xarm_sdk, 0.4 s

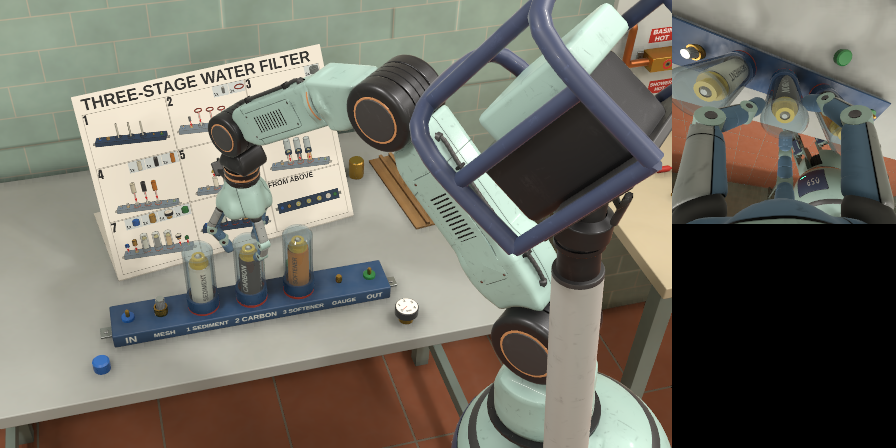R 510 -190 162, 0 0 -100, -93 -38 0, 48, tips 0 -32 146, 30 14 146, -26 17 146. Base. Camera -3 930 1266, 23 -72 -65, -95 -30 1
arm.set_servo_cartesian([509.7, -189.7, 161.5, 180.0, 0.0, -67.9])
arm.set_gripper_position(290)
arm.move_thumb(0.0, -31.7, 146.2)
arm.move_index(30.2, 14.1, 146.0)
arm.move_middle(-26.4, 17.5, 146.1)
base.move(0.0, 0.0, 0.0)

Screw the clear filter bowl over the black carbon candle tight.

arm.set_servo_cartesian([509.8, -189.8, 161.5, 180.0, 0.0, -68.9])
arm.set_gripper_position(347)
arm.move_thumb(0.0, -38.7, 146.5)
arm.move_index(35.8, 17.7, 146.3)
arm.move_middle(-32.2, 20.6, 146.5)
